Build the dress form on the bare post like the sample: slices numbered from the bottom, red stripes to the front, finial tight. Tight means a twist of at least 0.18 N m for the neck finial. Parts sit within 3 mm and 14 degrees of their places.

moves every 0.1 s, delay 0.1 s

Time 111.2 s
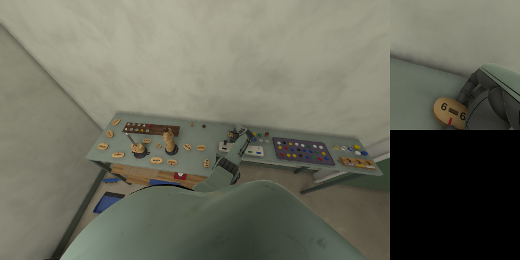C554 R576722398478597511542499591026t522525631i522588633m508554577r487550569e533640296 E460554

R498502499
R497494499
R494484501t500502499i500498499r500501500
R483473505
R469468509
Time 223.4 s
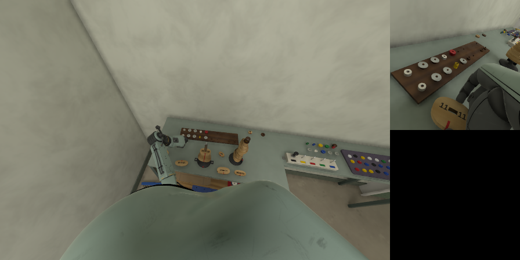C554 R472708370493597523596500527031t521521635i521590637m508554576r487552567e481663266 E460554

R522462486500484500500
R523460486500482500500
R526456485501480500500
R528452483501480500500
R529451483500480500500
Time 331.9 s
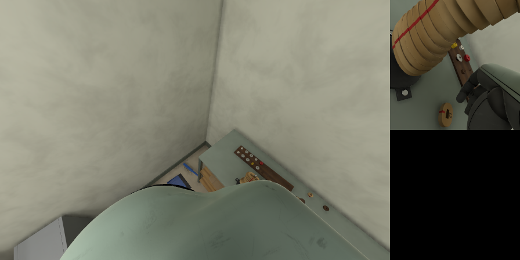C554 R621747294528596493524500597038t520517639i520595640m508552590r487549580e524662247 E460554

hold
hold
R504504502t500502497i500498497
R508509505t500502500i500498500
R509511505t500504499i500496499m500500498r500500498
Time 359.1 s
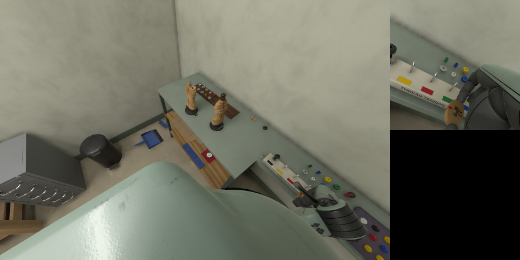C555 R619661270497600505590500543024t522526629i522586631m508554576r487552568e535664241 E555555

Rt499505499i501494498
hold
hold
R494498509500497500500
R487496520500494500500
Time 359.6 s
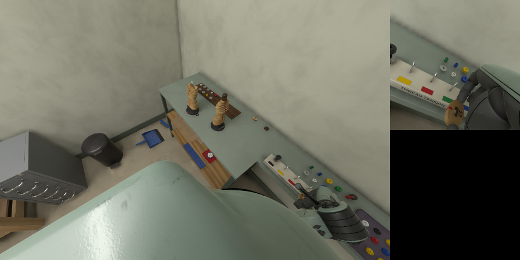C555 R618660271497600505590500544024t521526629i523586630m508554576r487552568e535664241 E555555

R477494533500490500500
R470493543500487500500
R464492547500485500500
R462492547501485501500
R459493546501485501500
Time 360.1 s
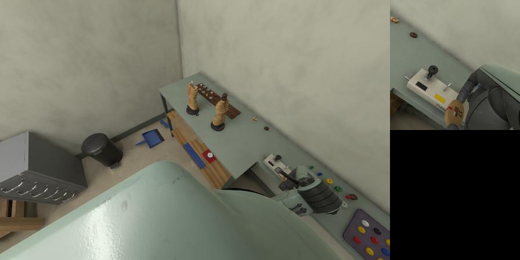C555 R602656293497600503577500564024t521526629i523586630m508554576r487552568e532664246 E555555

R458494545501485501500
R455494544501485501500
R454494543501485501500
R452495541501485501500
R451496540501486501500
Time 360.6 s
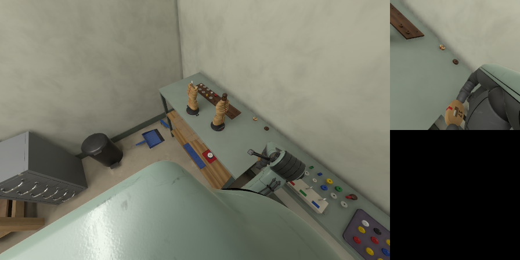C555 R577653316496600502556500583024t521526629i523586630m508554576r487552568e528664252 E555555

R450496538501486501500
R449496537501486501500
R449496536501487501500
R449496537501487501500
R449495538501487501500
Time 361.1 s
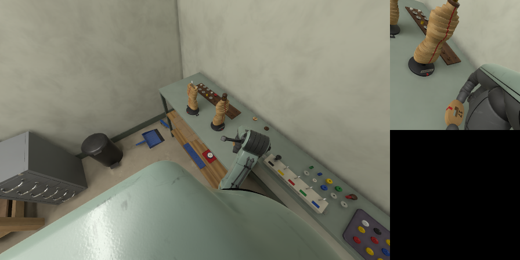C555 R549651336496600501533500594024t521526629i523586630m508554576r487552568e523663260 E555555

R450493539501487501500
R453490540501487501500
R455488542500487501500
R457485543500486501500t502506499
R460481544501485502500
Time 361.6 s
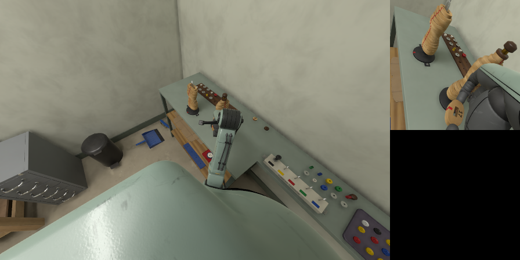C555 R523646358496600499509501600024t521526629i523586630m508554576r487552568e519658279 E555555

R464477546501485502500
R468473547501485501500
R472469547501484501500
R475466548501484501500
R479465549501484501500
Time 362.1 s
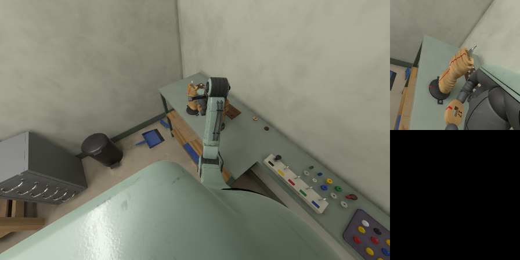C555 R506631383495600497479501598024t522526629i523586630m508554576r487552568e516641304 E555555

R482467549502483501500
R486472549502484501500
R490477547501486501500
R493483544501488500500
R495491541502489500500
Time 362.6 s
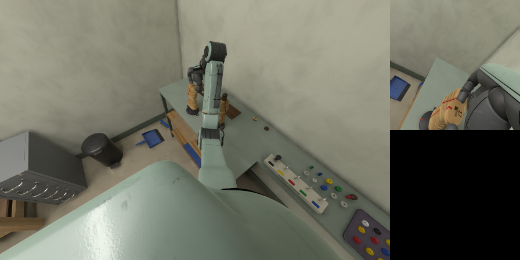C555 R498617409496600496453502588024t522526629i523586630m508554576r487552568e516618324 E555555

R496497539502490501500
R499501534502493501500
R501504527502495501500
R501504516
R501501506501499500500
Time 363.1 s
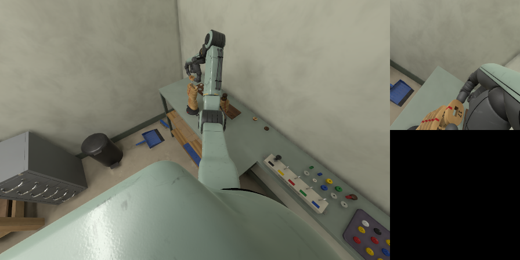C555 R496618424495600496441500581024t522526629i523586630m508554576r487552568e517604331 E555555

R501500501501500500500
hold
hold
R501503500
R501507500
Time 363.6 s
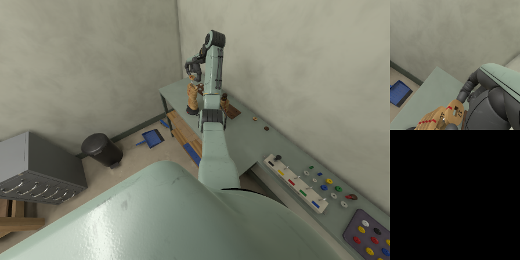C555 R497618425495600497441500581024t522526629i523586630m508554576r487552568e517605331 E555555

R501509500
R501508500
R500505499
R499502499
R499503499t500506499
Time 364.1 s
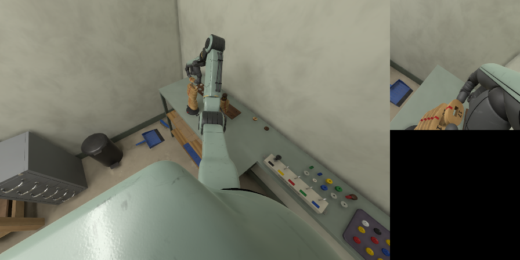C555 R497622425495600497441500581024t522526629i523586630m508554576r487552568e517607330 E555555

R500506499
R500508500
R500509500
R501507500
R502504501
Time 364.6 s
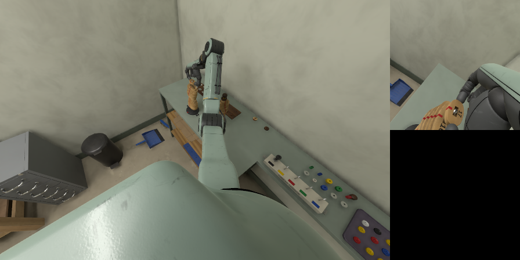C555 R497626425495600497441500581024t522526629i523586630m508554576r487552568e517609329 E555555

R501504501
R501507500
R501510500t499505499i500495499
R500511500t499504499i500497499
R500510500t499503499m500500502r500499502
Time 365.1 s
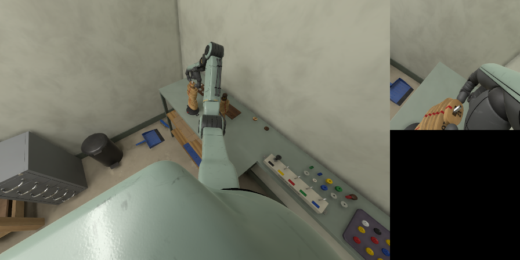C555 R497630425495600497441500581024t521526629i522586630m508554576r487552568e517611328 E555555

R500506500t500503499m500500503r500499503
R500502500m500499504r500499503
Rt500504499i501496499
Rm500500501
Rt500505499i501495499m500501498r500500499
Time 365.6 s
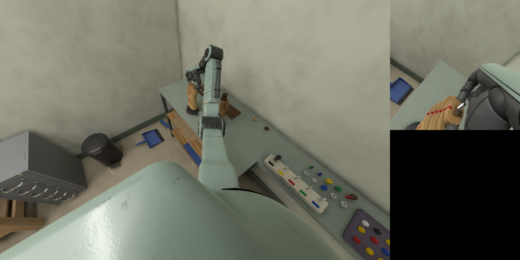C555 R497631425495600497441500581024t521526629i523586630m508553580r487550571e517612328 E555555

Rr500501498
Rt500502500i500498500m500500499r500500499
Rt500499500i500501500m500499502r500500501
R500499500
R500498500t500499500i500501500
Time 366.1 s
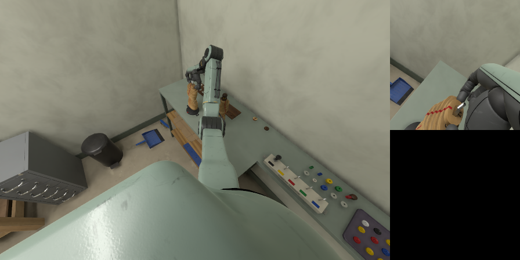C555 R497631425495600497441500581026t521525629i523588631m508553580r487551571e517612328 E555555

R502493501t500499500i500501500
R505487503500501500500t500498500i500502500
R515488504500506500500t497494505i498505505m500500501r500499502
R526493504500513501500t497494507i498505507m500500505r500498505
R539501503499521502500t498496505i498504506m500500507r500499506
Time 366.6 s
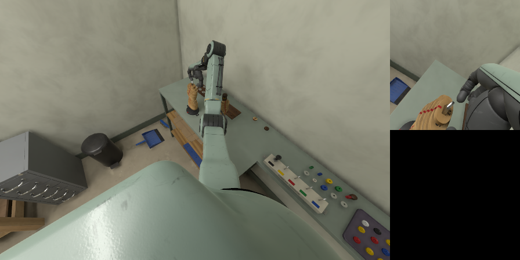C555 R503627426494600497450500587034t519520634i521593636m508553582r487549573e520610329 E555555

R547509502499527502500t499499503m500500506r500499505
R552514499499530503500m500500504r500500504
R552516497500531503500t500499502
R551519494500532502500t502499501m500500502
R551521490500532501500
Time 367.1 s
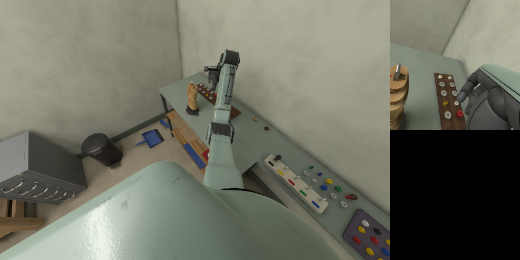C555 R530634426488599501504500600036t519518638i520595638m508552589r487549579e527620322 E555555

R551521486500531501500
R552522482500531501500
R551522478500530501500
R549522475501529501500
R549522473501529500500
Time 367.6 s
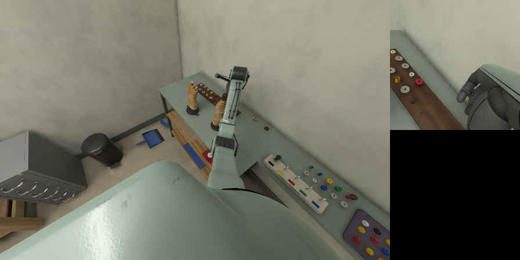C555 R558646416487599509558500581037t520518637i520595638m508552590r487549579e532632311 E555555

R548522473500528500500
R547523474500529500500
R546525475500530500500
R544527478500531500500
R541528483500532500500
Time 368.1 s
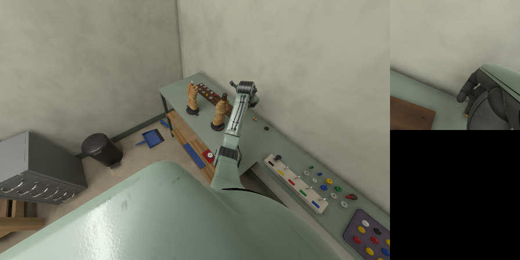C555 R585659403492598517593501537037t520517637i520595638m508552590r487549579e536638304 E555555

R538529487501532500500
R535530491501531499500
R529529495500529499500
R523525499500526499500
R518521501501521499500
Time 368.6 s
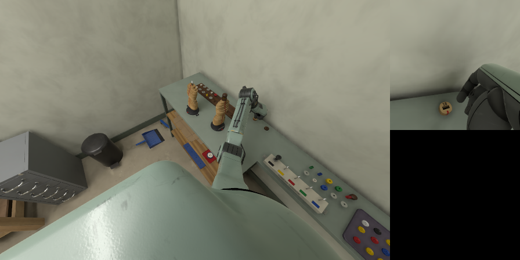C555 R603674399503598520598501482037t520517637i520595638m508552590r487549579e540631310 E555555

R513516501501516499500
R508510500500510499500
R503504500500505500500
hold
hold
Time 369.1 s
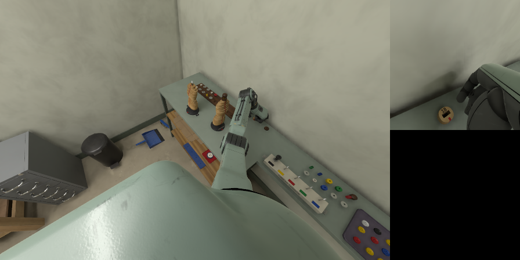C555 R607679399507598520594501466037t520517637i520595638m508552590r487549579e542624314 E555555

R500500500
R501502501t501503495i501497496
R504506504t502506491i502494492
R506510505499499500500t502509492i502492493
R505512505t501510496i501491497
R503513503t500509499i501490500
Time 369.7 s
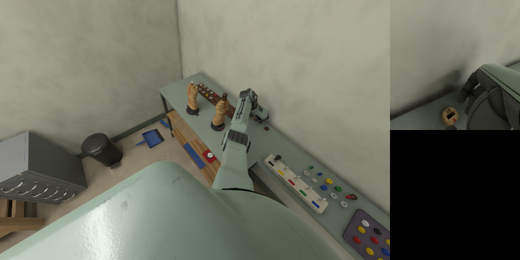C555 R609683401506598519594500466023t522527629i522585630m508552590r487549579e543620317 E555555

R502512502t500506500i501489500
R501510500i501495500
R500505500t500499500i500499499
Rt501498499i501499499m500500499r500500499
Rt501500499i501496498m500499496r500500496
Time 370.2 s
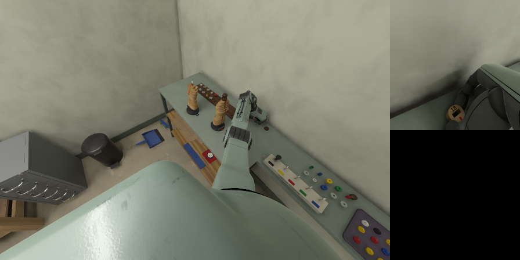C555 R610686402507598519594500466015t522531628i523578630m508552590r487549579e544618319 E555555

Rt501501499
R498502500t500504500i500495499m500500496r500500497
Rm500500496r500500497
Ri500495499m500500496r500500497
R500502500t500502499m500500496r500500497
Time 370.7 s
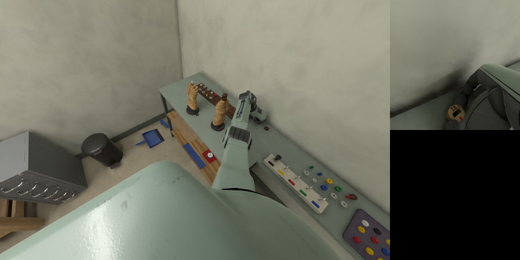C555 R609686402507598519594500467013t522533628i523577630m508552583r487549573e544618318 E555555

R500501500m500500496r500501497
R501501500
Ri501494498m500500497r500501497
R500497499
R500489499m500501498r500501498
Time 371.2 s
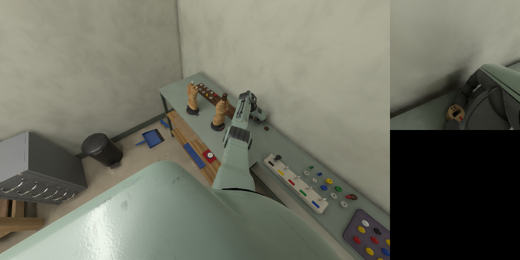C555 R610686402507598519594500466013t523533628i523577630m508552578r487550569e544618318 E555555

R498485499500498500500t500501499r500501498
R493489495500494500500t500499500i501496499m500502499r500501499
R489494491500490500500m500501501r500500501
R487497489500488500500t500501499i501495499
R485499488500487500500t500503499
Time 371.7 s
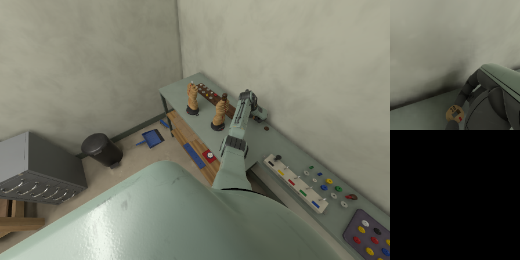C555 R605681399504598520598500479015t523531629i524577631m508554577r487551569e540631310 E555555

R485502488500486500500m500500499r500500499
R489507492500490500500i501495498
R495511496500495500500r500501499
R498513499i500495498m500500499
R500512499t499500499i500497498m500500501r500500501
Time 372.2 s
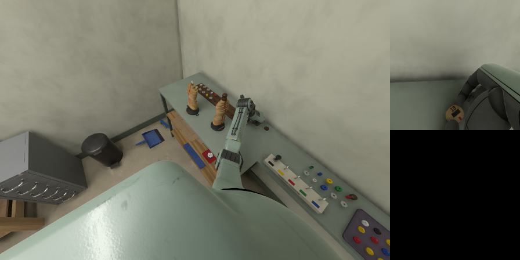C555 R600685395501598520600500494014t523532629i524577631m508554576r487552568e537640301 E555555

R500506500t499499499m500499503r500499503
Rm500499504
R501501499r500499503
Ri500498500m500500502
Rt500501500
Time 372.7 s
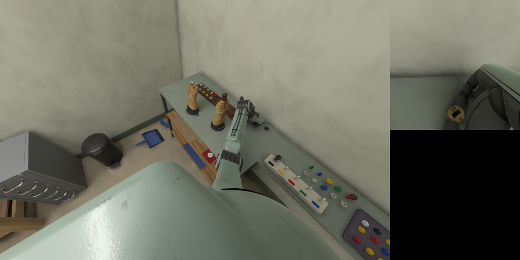C555 R601686395501598520600500494015t522531628i523577630m508553580r487550571e537640301 E555555

Ri500499500m500500499r500500499
Rt500499500i500501500
hold
R500499500t500498500i500501500
R500492500i500502500
R500485500500498500500t500496501i500504500
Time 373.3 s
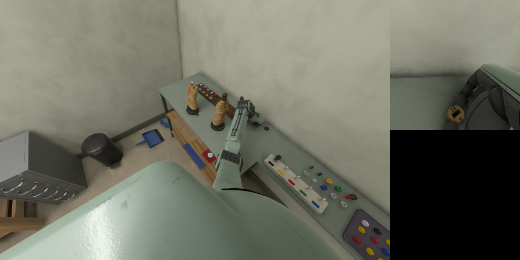C555 R601686394501598520600500494017t522529628i523578631m508553579r487550571e537640301 E555555

R501485500498493500500t499493501i499509500m500500504r500499503
R501489500496489500500t500495500i499509500m500500507r500499506
R502494500496485500500i499506500m500500507r500499506
R501498500496483500500t500501500m500500505r500499505
R501500499497483500500m500500503r500499503
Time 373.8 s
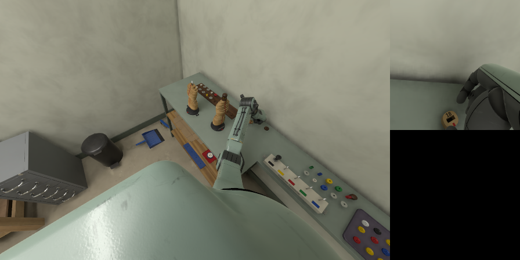C555 R601680394498599515599500513028t522523629i522588631m508553587r487549577e539641300 E555555

R502500498498483499500t500501500m500500502r500500502
R502500498498483499500
R502499499498482500500m500500501r500500501
R502498499499482500500
R501498498499481499500
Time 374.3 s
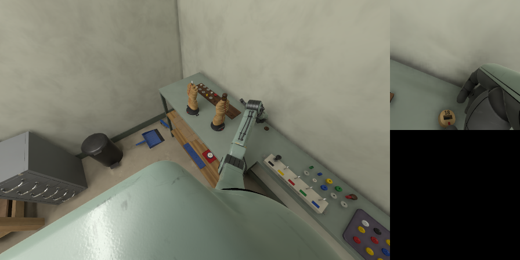C555 R602680394495599509589500545027t522524629i522588631m508552589r487548579e542643296 E555555

R501499498499480499500
R502498498499480499500
R503499497498480499500
R502499498499480499500
R502499498499484499500
